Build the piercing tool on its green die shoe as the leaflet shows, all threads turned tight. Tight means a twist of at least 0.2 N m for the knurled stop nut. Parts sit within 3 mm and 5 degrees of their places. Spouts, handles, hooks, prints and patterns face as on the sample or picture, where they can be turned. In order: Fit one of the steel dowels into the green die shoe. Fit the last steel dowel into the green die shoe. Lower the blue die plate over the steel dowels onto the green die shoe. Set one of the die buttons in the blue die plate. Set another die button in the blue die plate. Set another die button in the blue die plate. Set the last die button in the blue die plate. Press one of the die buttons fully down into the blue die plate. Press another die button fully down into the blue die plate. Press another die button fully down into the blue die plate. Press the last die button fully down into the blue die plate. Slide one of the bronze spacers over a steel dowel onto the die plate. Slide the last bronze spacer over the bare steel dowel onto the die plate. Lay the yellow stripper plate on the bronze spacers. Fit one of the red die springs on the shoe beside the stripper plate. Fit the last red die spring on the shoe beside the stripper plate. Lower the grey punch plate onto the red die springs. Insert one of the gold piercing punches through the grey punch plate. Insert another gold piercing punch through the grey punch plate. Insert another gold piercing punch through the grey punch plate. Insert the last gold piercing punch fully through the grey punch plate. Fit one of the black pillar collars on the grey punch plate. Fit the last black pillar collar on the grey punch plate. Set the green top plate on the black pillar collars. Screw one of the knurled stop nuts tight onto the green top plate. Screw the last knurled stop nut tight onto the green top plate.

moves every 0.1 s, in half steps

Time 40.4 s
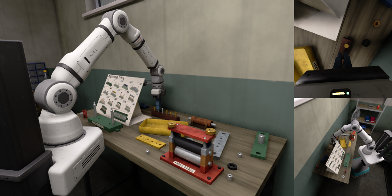C515 R515585517500600500537500593008e468466464

hold
R499490499500498500500
hold
R500490497500496500500
hold
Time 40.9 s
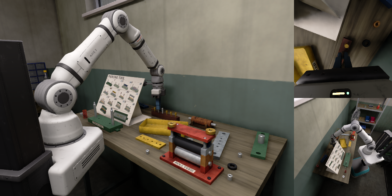C515 R515585517500600500536500593008e468466463

R499490499500496500500
hold
hold
R500490497500498500500
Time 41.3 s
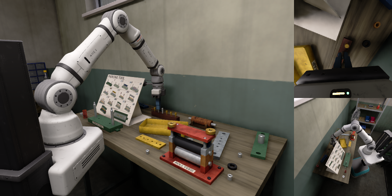C515 R515585517500600500534500594008e468466463

hold
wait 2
R499490499499498501500
R499488499499496501500
R499488499500496500500
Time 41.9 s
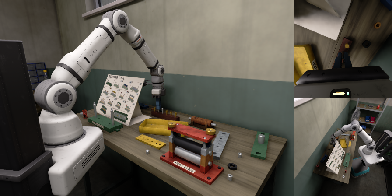C515 R515585517500600500533500595008e468466463

R499488499500496500500
R499488499500494500500
hold
hold
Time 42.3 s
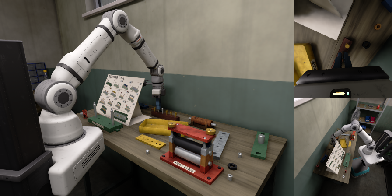C515 R515585517500600500530500595008e468466463

R499488499500498500500
hold
hold
hold
R499488499500498500500
